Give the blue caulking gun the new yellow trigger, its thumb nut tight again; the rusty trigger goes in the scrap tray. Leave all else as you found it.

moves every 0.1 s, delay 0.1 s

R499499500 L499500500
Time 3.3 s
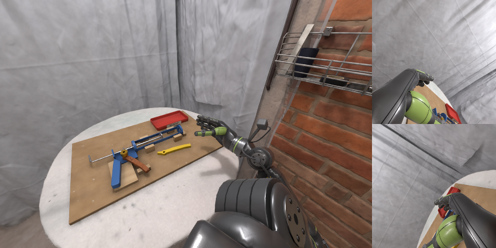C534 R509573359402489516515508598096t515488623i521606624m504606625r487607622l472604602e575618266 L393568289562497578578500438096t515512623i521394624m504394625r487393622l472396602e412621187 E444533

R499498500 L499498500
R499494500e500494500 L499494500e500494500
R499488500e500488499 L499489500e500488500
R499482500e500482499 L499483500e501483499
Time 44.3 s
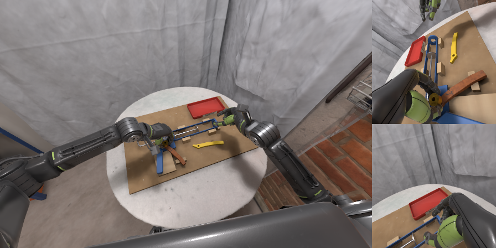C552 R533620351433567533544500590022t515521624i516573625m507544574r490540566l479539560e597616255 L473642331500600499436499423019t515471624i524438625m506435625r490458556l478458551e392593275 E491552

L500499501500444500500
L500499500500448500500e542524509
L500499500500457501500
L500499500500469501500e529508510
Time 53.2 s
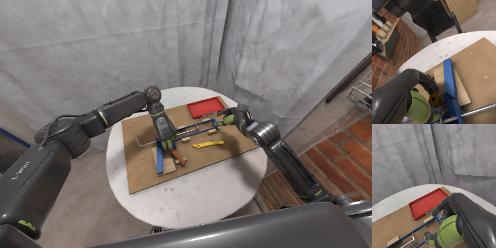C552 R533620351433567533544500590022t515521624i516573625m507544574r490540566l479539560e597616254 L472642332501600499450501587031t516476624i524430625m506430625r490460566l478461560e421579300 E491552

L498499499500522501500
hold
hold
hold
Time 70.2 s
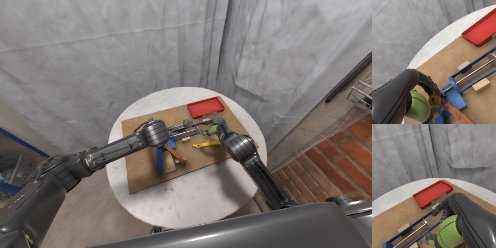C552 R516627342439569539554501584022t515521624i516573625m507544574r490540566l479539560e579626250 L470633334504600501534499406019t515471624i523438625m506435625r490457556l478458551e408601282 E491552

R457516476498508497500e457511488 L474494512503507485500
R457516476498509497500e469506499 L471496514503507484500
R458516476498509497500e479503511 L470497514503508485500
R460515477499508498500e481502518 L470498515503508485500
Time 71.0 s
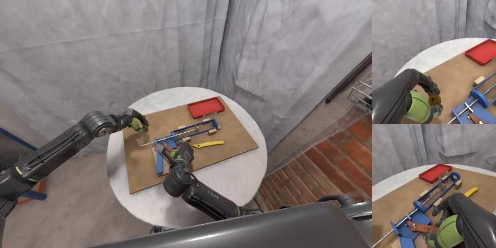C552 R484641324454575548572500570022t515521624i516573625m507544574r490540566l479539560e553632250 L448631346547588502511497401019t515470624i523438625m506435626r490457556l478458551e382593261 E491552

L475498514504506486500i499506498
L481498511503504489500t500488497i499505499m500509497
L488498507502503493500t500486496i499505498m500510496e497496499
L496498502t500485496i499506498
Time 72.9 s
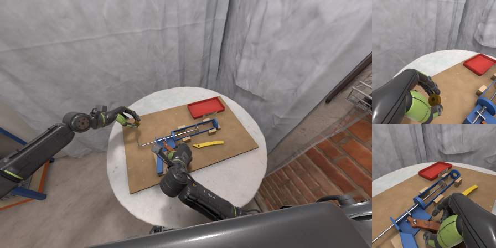C552 R484643324456578545572500569022t515521624i516573625m507544574r490540566l479539560e550632250 L439630352564577501502500400019t515471624i524438625m506435625r490457556l478458551e378589258 E491552

R503511501498500498500
R502509500
R501506499
hold
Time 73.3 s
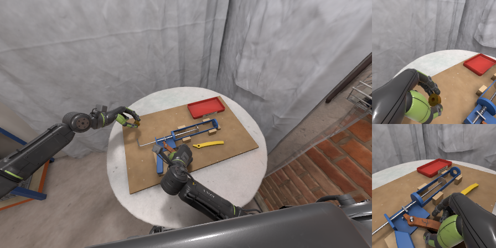C552 R485648325458580544572500569022t515521624i516573625m507544574r490540566l479539560e551632250 L439630352564577501502500400019t515471624i524438625m506435625r490457556l478458551e378589258 E491552

hold
hold
R501499500t500512500i500489500
hold
Rt500512500i500489500
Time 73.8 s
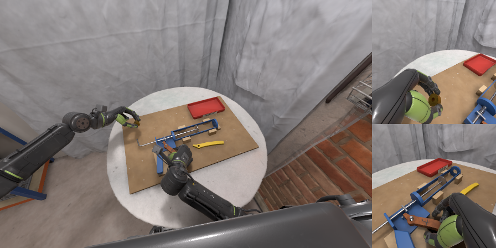C552 R485648325458580544572500569015t515526624i515569625m507544574r490540566l479539560e551632250 L439630352564577501502500400019t515471624i524438625m506435625r490457556l478458551e378589258 E491552

Rt500502499i500498499
Rt500507498i501492498m500500498r500501499l500500498
Rt501514495i502485495m500500497r500500497
Rt502518494i503482494l501500497
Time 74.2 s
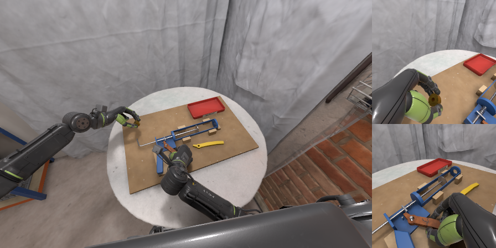C552 R485648325458580544572500569006t515532624i516562625m507544574r490540565l479539559e551632250 L439630352564577501502500400019t515471624i524438625m506435625r490457556l478458551e378589258 E491552

Rt502518494m500500497r500500497l501501497
R501497499t502519494i503483494m500500497r500500497
R501493499m500500497r500500497l501500498
R501486499t502518494m500500497r500500497l500500498
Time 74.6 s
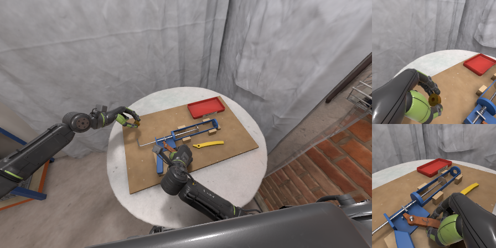C552 R485648325458580544572500569005t515533624i516562625m507544570r490540561l479540556e551632250 L439630352564577501502500400019t515471624i524438625m506435625r490457556l478458551e378589258 E491552

R501479500e495499507
R503475503500499500500m500500497r500500497l500500498e497499511
R506475508500497500500 Lt501489497m500508497
R511478517500494500500m500500497r499501498l500501498
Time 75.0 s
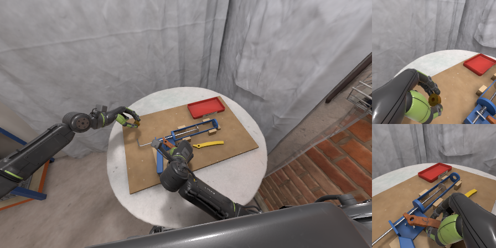C552 R485639326458580543571500570005t515533624i516562625m507544567r491540559l479540553e549632253 L439630352564577501502500400019t515471624i524438625m506435625r490457556l478458551e378589258 E491552

R518483527500490500500e521496526
R523487536500486500500m500501497e534491535
R526490542500485500500r500501499l500501499e539487535
R526493544500484500500e539485531
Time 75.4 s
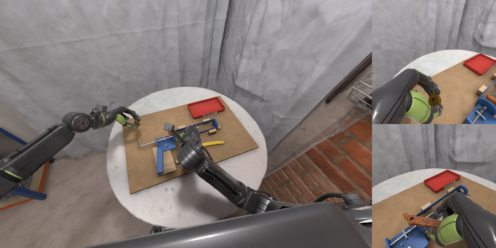C552 R493632339452580535559500581005t515533624i516562625m507545563r490541557l478541552e558630263 L439630352564577501502500400019t515471624i524438625m506435625r490457556l478458551e378589258 E491552

R526496543500484500500e537483527 L501499499
R526497543501484500500r500502499e536480525
R527499544501484500500e534477525
R527501545500485501500e530475525
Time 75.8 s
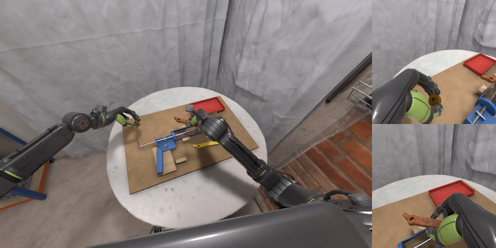C552 R502631355446580524541500591005t515533624i516562625m507545563r490542556l478542551e573622275 L439630352564577501502500400019t515471624i524438625m506435625r490457556l478458551e378589257 E491552

R526502544500485501500
R526504544500485500500
R525507542500485500500
R524510540500485500500
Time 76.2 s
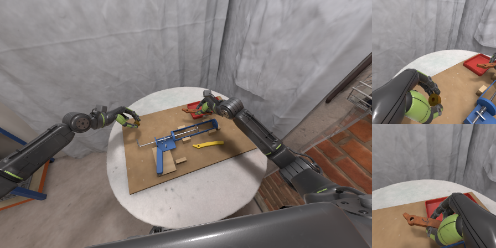C552 R514632376441580509516500599005t515533624i516562625m507545563r490543556l478542551e584611286 L438630352564577501502500400019t515471624i524438625m506435625r490457556l478458551e377589257 E491552

R522513537500486500500
R520515535500487500500
R518516532501488499500
R515514526501490499500
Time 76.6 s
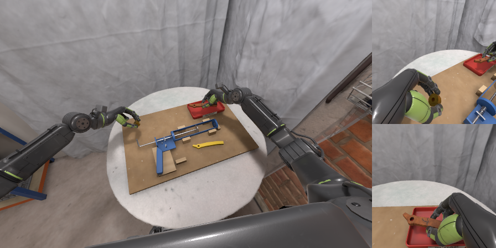C552 R523637392439579497495501600005t515533624i516562625m507545563r490543556l478542551e584602297 L438630352564577501502500400019t515471624i524438625m506435625r490457556l478458551e377588257 E491552

R510510518501493500500
R505505509501496500500
hold
R501499499
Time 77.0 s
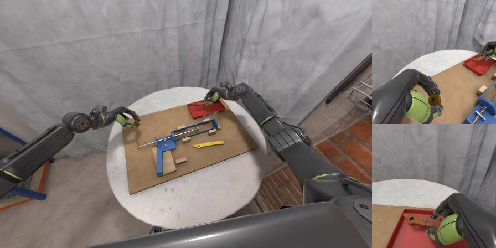C552 R527641398440579492486500599005t515533624i516562625m507545563r490543556l478542551e576598304 L439630351564577501502500400019t515471624i524438625m506435625r490457556l478458551e377588257 E491552

hold
hold
R501503499
R502507498
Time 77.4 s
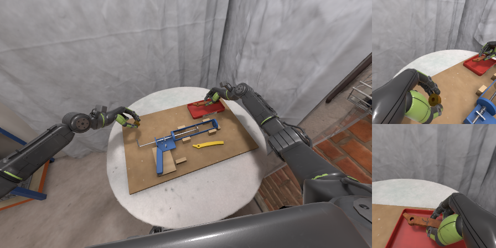C552 R527641399440580492486499599005t515533624i516562625m507545563r490543556l478542551e576597305 L438630352564577501502500400019t515471624i524438625m506435625r490457556l478458551e377588257 E491552

R502511497
R503513498
R502513498
R501511498
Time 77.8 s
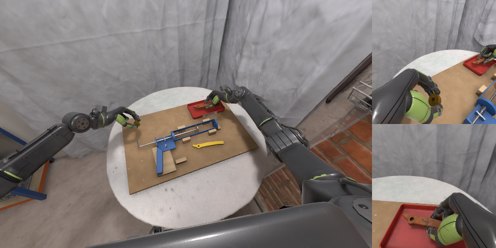C552 R528646398440580492486500599005t515533624i516562625m507545563r490543556l478542551e574599304 L439630352564577501502500400019t515471624i524438625m506435625r490457556l478458551e377588257 E491552

R501507498
R501503499
hold
hold
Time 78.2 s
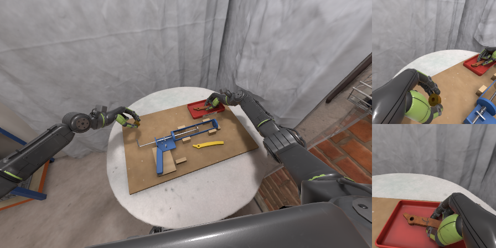C552 R529650398440580492486500599005t515533624i516562625m507545563r490543556l478542551e573599304 L439630352564577501502500400019t515471624i524438625m506435625r490457556l478458551e377588257 E491552

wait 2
R499498498
hold
Rt503518494
hold
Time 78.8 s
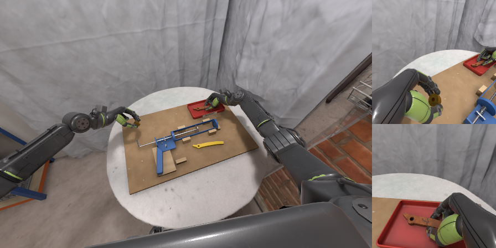C552 R528650398440580492486500599005t515533624i516562625m507545563r490543556l478542551e573599304 L439630352564577501502500400019t515471624i524438625m506435625r490457556l478458551e377588257 E491552

hold
Rt501509497i501491497
Rt499500500i500499500
Rt499498500i500502500
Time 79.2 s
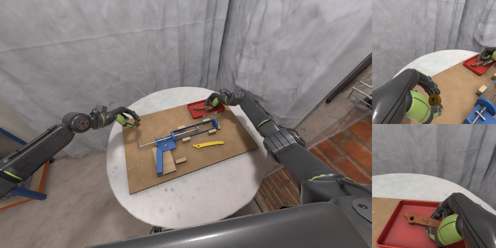C552 R528650398440580492486500599005t516533624i516562625m507545563r490543556l478542551e573599304 L439630352564577501502500400019t515471624i524438625m506435625r490457556l478458551e377588257 E491552

Rt499496500i500504500
Rt500492500i500507500m500500502r500499502l500499501
Rt500492500i500507500m500499507r500497503l500499504
R500499499t500495500i500504500m500499508r500498506l500499503
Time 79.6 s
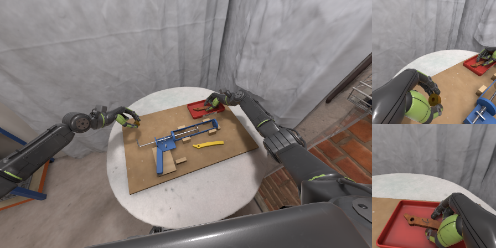C552 R528650398440580492486500599012t515529624i516566625m507545563r490543556l478541551e573599304 L439630352564577501502500400019t515471624i524438625m506435625r490457556l478458551e377588257 E491552

Rm499499508r500499504l501499505
R500497499m499500505r500500503l500500503
R500493498r500500502l500500503
R500486498m500500502r500500502l500500502
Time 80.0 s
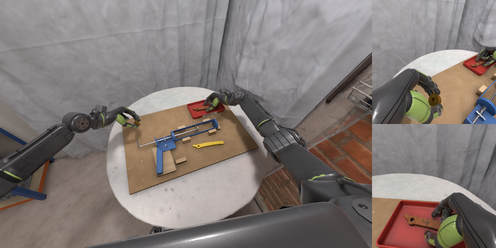C552 R528649398440580492486500599018t515524624i516570625m506544573r490541562l478540557e573599304 L439630352564577501502500400019t515471624i524438625m506435625r490457556l478458551e377588257 E491552

R501480496i499499500r500500502
R500475493r500500502
R500474489r500500502l501500501
R500477488r500500502
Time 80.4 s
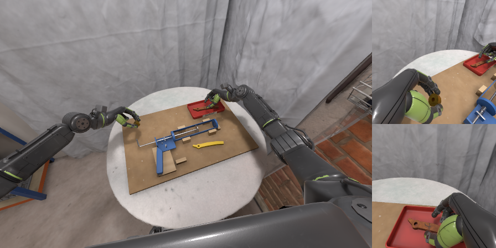C552 R528640396440580492486499599018t515524624i515570625m506543574r490541564l478540558e577599303 L439630352564577501502500400019t515471624i524438625m506435625r490457556l478458551e377588257 E491552

R500484489
R499490493l500499501
hold
hold
